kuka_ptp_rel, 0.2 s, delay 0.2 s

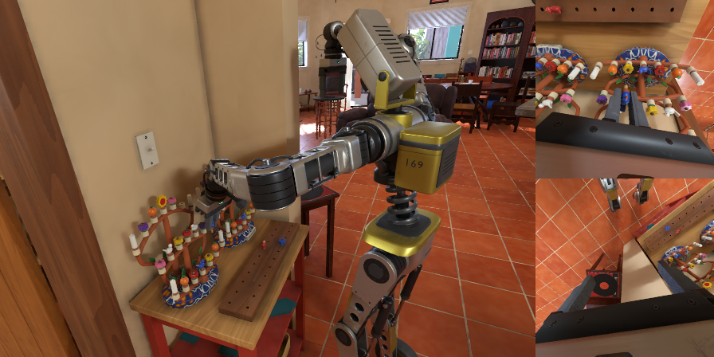R joints 151 27 -108 93 -36 101 -118, 327 -97 1329, 0 0 -100, 0 100 0, 110. L joints 78 97 -89 114 76 -63 34, 381 470 984, 33 7 -94, -22 97 -1, 14. Torso joints 476. Base. Camera -334 864 1456, 68 -62 -38, -69 -72 -6

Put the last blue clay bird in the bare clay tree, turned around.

L: PTP_REL {A1 1.07, A2 -4.02, A3 2.51, A4 -8.24, A5 8.20, A6 -3.73, A7 -21.02}
L: GRIP(11.7)
